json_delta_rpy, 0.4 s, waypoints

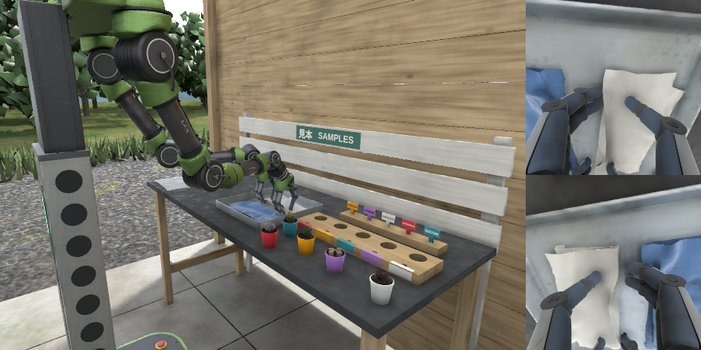R 664 -79 823, 8 0 -100, -100 4 -8, 31, tips 0 -24 146, 12 23 146, -12 23 147. L 685 80 824, 8 0 -100, 100 -4 8, 31, tips 0 24 146, 12 -24 147, -12 -24 147. Base. Camera -211 -1118 1320, 57 78 -25, 81 -59 -1

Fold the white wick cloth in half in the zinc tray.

{"right": {"position": {"x": 11.7, "y": -0.1, "z": 7.1}, "rotation": {"roll": 0.0, "pitch": -0.1, "yaw": 0.0}, "grip": 0.34, "thumb": {"thumb_x": 0.0, "thumb_y": -5.9, "thumb_z": -1.0}, "index": {"index_x": 0.0, "index_y": 6.2, "index_z": 0.0}, "middle": {"middle_x": 0.0, "middle_y": 6.7, "middle_z": -0.2}}, "left": {"position": {"x": 6.2, "y": 0.3, "z": 6.4}, "rotation": {"roll": 0.1, "pitch": 0.4, "yaw": 0.0}, "grip": 0.34, "thumb": {"thumb_x": 0.0, "thumb_y": 5.8, "thumb_z": 0.0}, "index": {"index_x": 0.0, "index_y": -5.9, "index_z": -0.1}, "middle": {"middle_x": 0.0, "middle_y": -5.5, "middle_z": -0.1}}, "base": {"forward": 0.0, "left": 0.1, "turn_left": 0.0}}
